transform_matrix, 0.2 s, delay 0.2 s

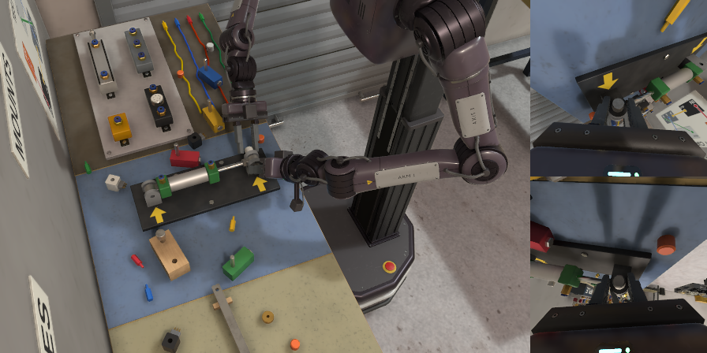R 367 -29 53, 20 72 -66, -96 3 -26, 32. L 368 53 56, 39 -64 -66, 84 -3 54, 31. Base. Camera 677 822 1189, -23 -54 -81, -92 38 1
right matrix: 0.167 -0.965 0.202 0.367 -0.692 0.031 0.721 -0.029 -0.702 -0.260 -0.663 0.053; gripper: 0.032
left matrix: 0.364 0.844 0.393 0.368 0.767 -0.032 -0.641 0.053 -0.529 0.535 -0.659 0.056; gripper: 0.031
base: 0.000 0.000 0.000

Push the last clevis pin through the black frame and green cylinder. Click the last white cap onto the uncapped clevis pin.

right matrix: 0.227 -0.941 0.250 0.360 -0.732 0.004 0.681 -0.076 -0.642 -0.338 -0.688 0.072; gripper: 0.038
left matrix: 0.442 0.795 0.416 0.377 0.770 -0.099 -0.630 0.077 -0.459 0.599 -0.656 0.076; gripper: 0.037
